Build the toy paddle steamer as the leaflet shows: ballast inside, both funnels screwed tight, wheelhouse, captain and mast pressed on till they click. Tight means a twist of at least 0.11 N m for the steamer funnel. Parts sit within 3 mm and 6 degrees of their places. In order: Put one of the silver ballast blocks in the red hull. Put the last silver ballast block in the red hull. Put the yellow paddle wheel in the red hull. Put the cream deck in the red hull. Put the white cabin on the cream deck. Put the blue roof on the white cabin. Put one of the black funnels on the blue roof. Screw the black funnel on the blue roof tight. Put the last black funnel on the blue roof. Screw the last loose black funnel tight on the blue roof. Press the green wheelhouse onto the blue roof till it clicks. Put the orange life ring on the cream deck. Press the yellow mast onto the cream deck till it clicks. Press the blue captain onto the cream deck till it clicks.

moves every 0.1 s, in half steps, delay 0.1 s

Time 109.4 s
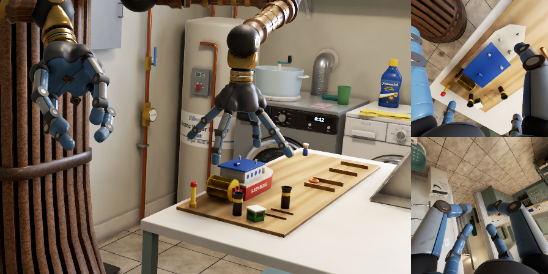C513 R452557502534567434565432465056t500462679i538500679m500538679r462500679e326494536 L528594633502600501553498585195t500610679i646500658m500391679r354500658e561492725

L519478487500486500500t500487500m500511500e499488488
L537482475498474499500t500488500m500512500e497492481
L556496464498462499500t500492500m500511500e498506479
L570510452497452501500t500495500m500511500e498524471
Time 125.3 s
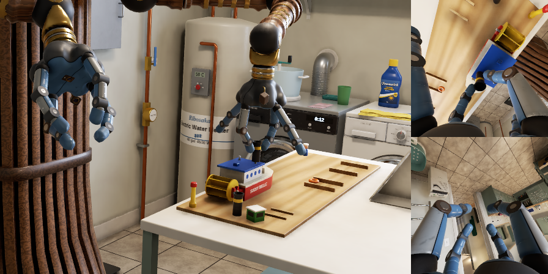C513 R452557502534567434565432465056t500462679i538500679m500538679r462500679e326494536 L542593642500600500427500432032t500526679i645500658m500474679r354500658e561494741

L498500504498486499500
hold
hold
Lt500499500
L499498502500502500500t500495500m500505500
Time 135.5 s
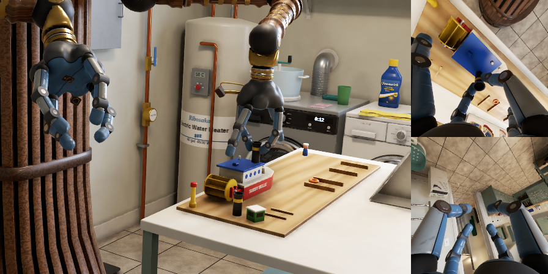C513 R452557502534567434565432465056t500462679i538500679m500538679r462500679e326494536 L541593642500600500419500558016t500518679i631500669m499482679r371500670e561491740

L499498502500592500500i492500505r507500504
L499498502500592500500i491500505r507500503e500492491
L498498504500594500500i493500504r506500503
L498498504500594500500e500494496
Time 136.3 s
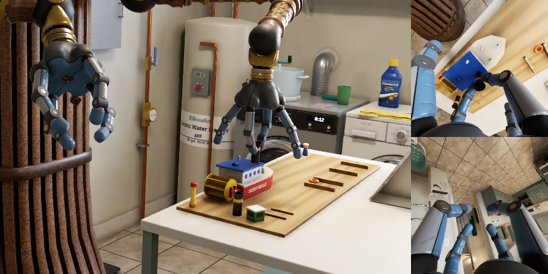C513 R452557502534567434565432465056t500462679i538500679m500538679r462500679e326494536 L541593642500600500548500588016t500518679i616500677m499482679r384500677e561488738

L499500502500594500500
L498500504500594500500e500496491
L498498504500592500500
L501500503500592500500e500494496
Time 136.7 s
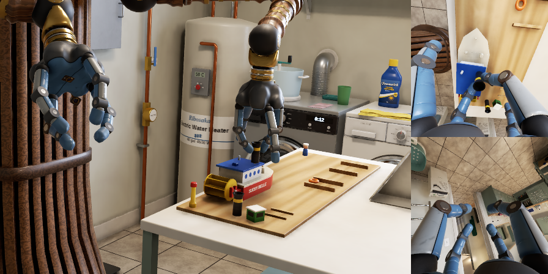C513 R452557502534567434565432465056t500462679i538500679m500538679r462500679e326494536 L541594642500600501594500533016t500518679i616500677m499482679r384500677e561487738

L501500503500594500500
L498498504500594500500e501500498
L498500504500594500500e501498498
L498500504498594499500
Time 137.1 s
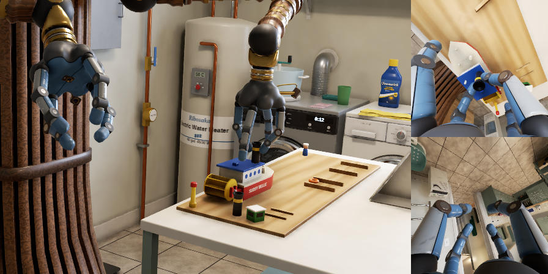C513 R452557502534567434565432465056t500462679i538500679m500538679r462500679e326494536 L541593642500600501593500462016t500518679i616500677m499482679r384500677e561486737

L498498504500594500500e500498496
L501500503500594500500e500494496
L501500503500594500500i499500500m503516491
L501498503500584500500e500500496
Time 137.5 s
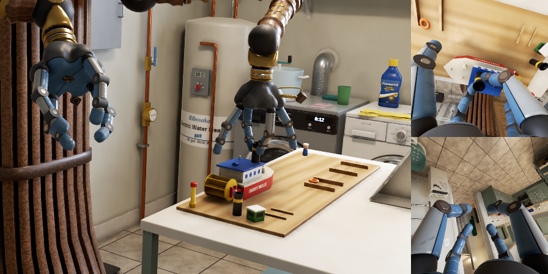C513 R452557502534567434565432465056t500462679i538500679m500538679r462500679e326494536 L541594642500600500544500410016t500517679i616500677m499482679r384500677e561485737

L501500503500548500500
L501500503500514500500
hold
hold
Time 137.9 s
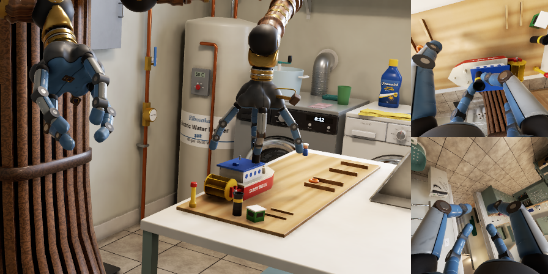C513 R452557502534567434565432465056t500462679i538500679m500538679r462500679e326494536 L541594642500600500505500400016t500517679i615500677m500482679r384500677e561484737

Lt499493496m502511494
L498500504500496500500t500498499m501503498
L498500504500494500500t500501500m500499500
L499500502500494500500t500501500m500499500
L499500502498482499500t500502500m500498500
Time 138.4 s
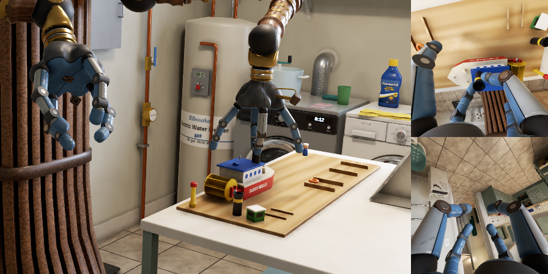C513 R452557502534567434565432465056t500462679i538500679m500538679r462500679e326494536 L541594642500600500508500400019t500519679i615500677m500480679r384500677e561484737

L498498504498466499500t500502500m500498500e500502500
L498498504500440500500t500507500i509500496m500494500r491500496
L499498502500418500500i516500491m500495500r481500490e501504494
L499500502500408500500t500504500i522500488r480500488
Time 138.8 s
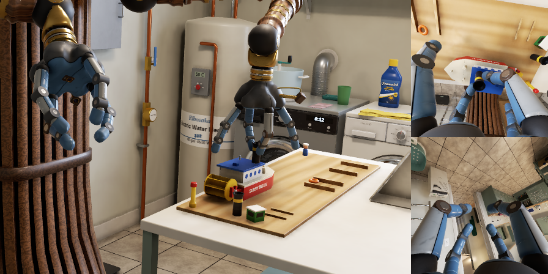C513 R452557502534567434565432465056t500462679i538500679m500538679r462500679e326494536 L541594642501600500535500406024t500522679i617500676m500478679r383500676e561485737

L499500502500406500500i520500487r483500488e501502498
L500500504500406500500i514500490r487500490
L498498504500406500500i507500494r491500493e501506498
L498498504500406500500r494500495
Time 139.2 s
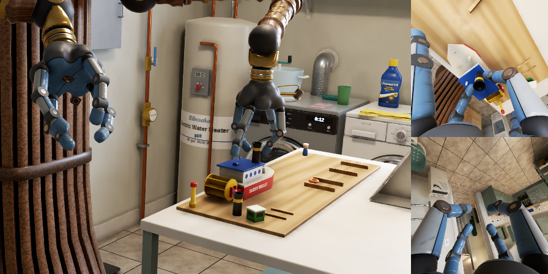C513 R452557502534567434565432465056t500462679i538500679m500538679r462500679e326494536 L541594642500600501588500453032t500526679i640500663m500474679r360500662e561485737

L499498502500406500500e501506498
L499498502498406499500i504500496
L499498502500408500500e501506498
L498500504500408500500i503500497
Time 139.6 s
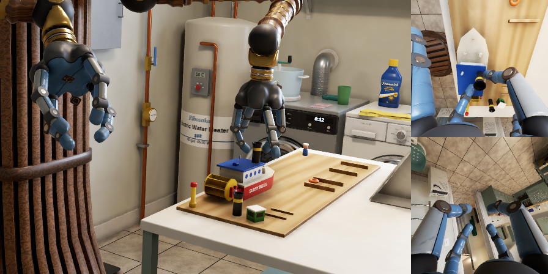C513 R452557502534567434565432465056t500462679i538500679m500538679r462500679e326494536 L541594642500600500595500532032t500526679i643500660m500474679r355500658e561487738

L501498503500406500500i504500496e501506498
L499498502500406500500
L499498502500406500500i503500497e501508498
L498500504500408500500
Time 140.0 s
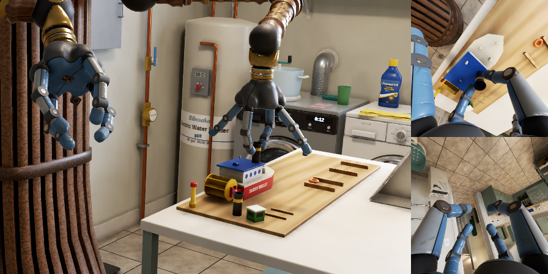C513 R452557502534567434565432465056t500462679i538500679m500538679r462500679e326494536 L541593642500600500549500587032t500526679i643500661m500474679r355500658e561488738

L498500504500408500500e501506503
L498500504500406500500i503500497
L500498504500406500500e500506500
L500498504500406500500i503500497
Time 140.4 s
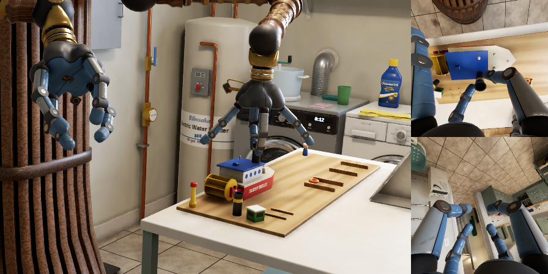C513 R452557502534567434565432465056t500462679i538500679m500538679r462500679e326494536 L541594642500600501479499598032t500526679i641500662m500474679r355500658e561489739

L499498502500406500500i503500497e501508503
L499498502498408499500i503500497
L499498502498408499500i503500497e500510500
L498500504500406500500i503500497e501506503
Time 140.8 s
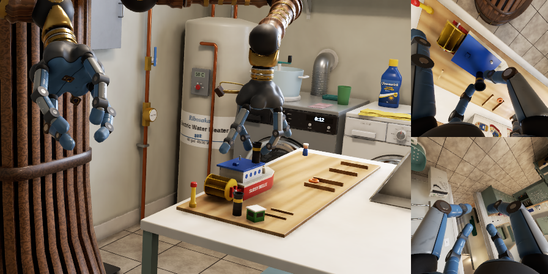C513 R452557502534567434565432465056t500462679i538500679m500538679r462500679e326494536 L541593642500600500419500559032t500526679i639500663m500474679r355500658e561491740

L499498502500406500500i503500497
L499498502500408500500e501510503
L500500504500408500500i505500496
L500500504500406500500e500508500
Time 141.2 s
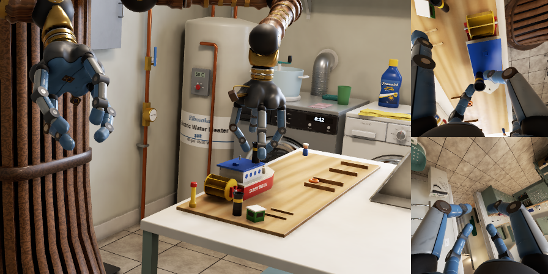C513 R452557502534567434565432465056t500462679i538500679m500538679r462500679e326494536 L541593642500600500400500499032t500526679i637500665m500474679r355500658e561493740

L499498502498406499500
L499498502498406499500i505500496e500510500
L498498504500416500500i504500496
L498500504500452500500
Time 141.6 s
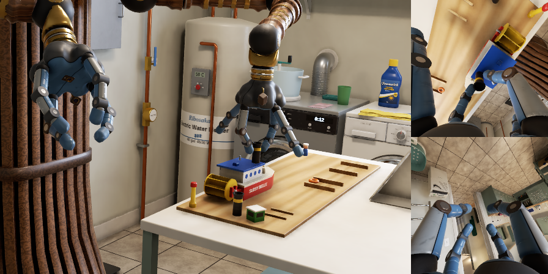C513 R452557502534567434565432465056t500462679i538500679m500538679r462500679e326494536 L541593642500600500426500433032t500526679i642500661m500474679r355500658e561495741

L499500502500486500500i504500496
L499498502
hold
hold
Lt500499500i504500497m500501500
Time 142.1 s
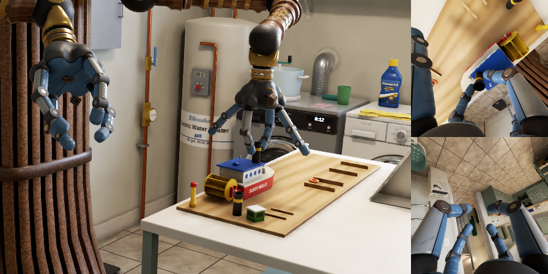C513 R452557502534567434565432465056t500462679i538500679m500538679r462500679e326494536 L541593642500600500442500418032t500526679i642500661m500474679r355500658e561496741

L498500504500502500500t500494500m500506500
L498500504500504500500
L501498503500504500500t500494500m500506500
L501498503498506499500t500494499m500506499
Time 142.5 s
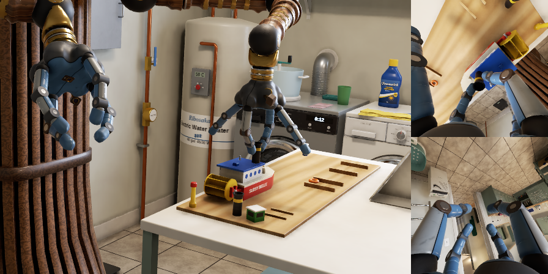C513 R452557502534567434565432465056t500462679i538500679m500538679r462500679e326494536 L541593642500600500441500419024t500521679i645500658m500478679r355500658e561496741

L498500504498518499500t500494499m500506499
L498500504500534500500t500498499m500504498e501494498
L500500504500560500500t500495497i497500503m500509495r503500503
L500500504500584500500t500491494i493500506m500515491r506500505e500492491
